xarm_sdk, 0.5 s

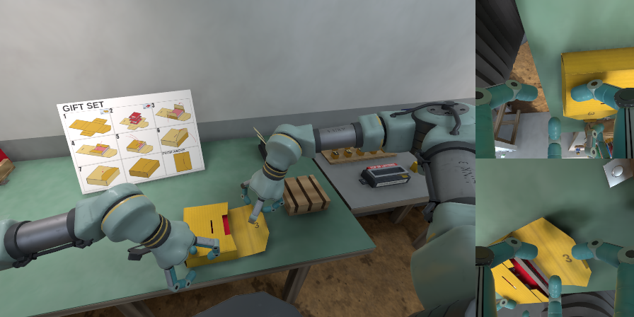R 445 -239 43, 6 26 -96, -95 -27 -13, 48, tips 0 -32 133, 28 16 133, -27 16 133. L 363 -54 49, -9 -43 -90, 97 17 -18, 47, tips 0 31 133, 28 -16 133, -28 -16 132. Base. Camera 104 -36 554, 72 -31 -62, -40 -92 0
right.set_servo_cartesian([444.5, -239.4, 42.9, -172.2, 13.7, -72.3])
right.set_gripper_position(285)
right.move_thumb(0.0, -31.9, 132.8)
right.move_index(27.5, 15.8, 133.0)
right.move_middle(-27.4, 16.3, 132.5)
left.set_servo_cartesian([363.1, -54.2, 48.8, -168.5, 23.3, 104.7])
left.set_gripper_position(283)
left.move_thumb(0.0, 30.8, 132.5)
left.move_index(27.9, -15.8, 132.8)
left.move_middle(-27.8, -16.2, 132.2)
base.move(0.0, 0.0, 0.0)

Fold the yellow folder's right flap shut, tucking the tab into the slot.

right.set_servo_cartesian([446.7, -238.4, 12.3, -172.2, 13.9, -72.3])
right.move_thumb(0.0, -32.6, 133.2)
right.move_index(27.7, 16.5, 132.9)
right.move_middle(-27.5, 16.5, 132.5)
left.set_servo_cartesian([362.7, -53.4, 45.6, -167.8, 23.1, 105.1])
left.set_gripper_position(293)
left.move_thumb(0.0, 33.1, 134.5)
left.move_index(27.3, -16.2, 132.3)
left.move_middle(-27.7, -15.6, 132.2)
base.move(0.1, 0.0, 0.0)
